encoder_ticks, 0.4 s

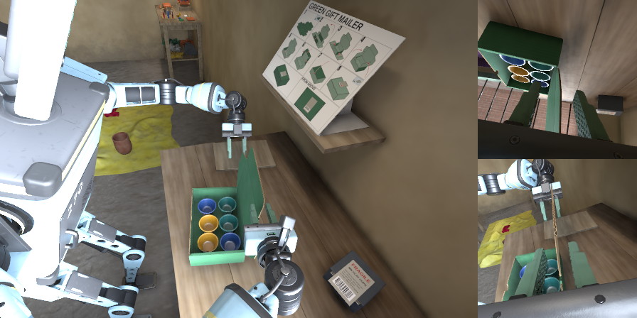R joints 109 46 -93 83 -16 52 -88, 572 -109 1046, 1 97 -26, 100 -1 0, 30. L joints 84 48 -57 84 -70 77 -63, 550 208 943, -2 -71 -71, 100 -2 -1, 43. Torso joints 432. Base. Camera 445 -442 1553, 12 71 -69, 99 -11 6
3285,2570,986,2989,1868,2637,1051,30,3005,2591,1400,3009,1246,2919,1327,43,432,0,0,2048

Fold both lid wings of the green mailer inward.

3279,2555,969,3070,1864,2539,1055,10,3010,2483,1433,2817,1306,2934,1209,43,431,0,0,2048
